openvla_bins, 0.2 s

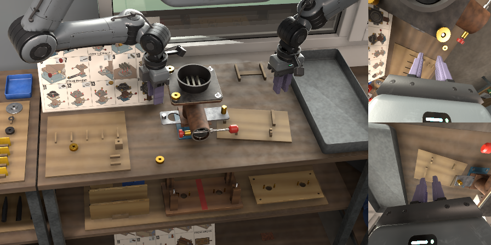R 303 -110 1686, -4 72 69, -91 26 -32, 18. L -87 -81 1625, -4 72 70, 42 64 -64, 33. Base. Camera 2075, 4 -72 -69

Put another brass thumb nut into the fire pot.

128 128 128 128 128 128 48 99 141 132 130 106 108 106 128 128 128
